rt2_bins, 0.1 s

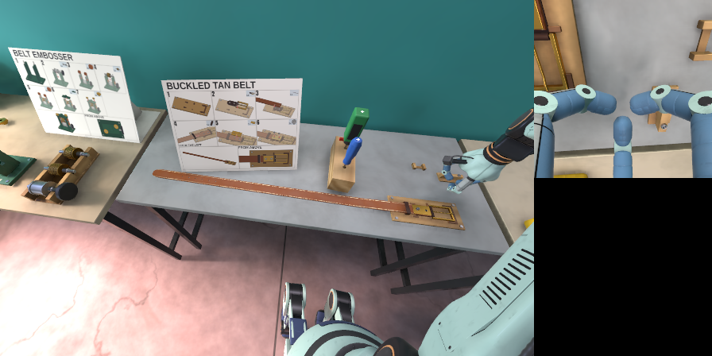R 466 -317 57, 7 -4 -100, 86 -50 8, 16, tips 0 -16 132, 13 8 132, -14 8 132. Base. Head 9 57. Camera 48 220 607, 53 8 -84, 15 -99 0

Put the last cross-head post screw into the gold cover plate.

0 139 116 128 130 132 128 227 128 128 128 128 128 128 128 128 128 128 128 128 128 128
